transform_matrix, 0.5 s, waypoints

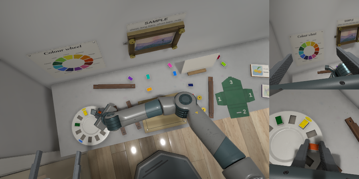R 706 113 841, 46 22 -86, 42 -91 0, 30. L 565 266 1270, 81 -55 -21, -55 -83 6, 128. Base. Camera 465 19 2000, 20 -13 -97, -54 -84 0
right matrix: 0.780 0.424 0.461 0.706 0.365 -0.906 0.215 0.113 0.509 0.001 -0.861 0.841; gripper: 0.030
left matrix: 0.204 -0.548 0.811 0.565 -0.067 -0.835 -0.547 0.266 0.977 0.057 -0.207 1.270; gripper: 0.128
base: 0.000 0.000 0.000

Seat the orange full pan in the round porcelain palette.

right matrix: 0.780 0.423 0.461 0.706 0.365 -0.906 0.215 0.113 0.509 0.001 -0.861 0.835; gripper: 0.025
left matrix: 0.206 -0.548 0.811 0.565 -0.069 -0.835 -0.546 0.265 0.976 0.056 -0.209 1.270
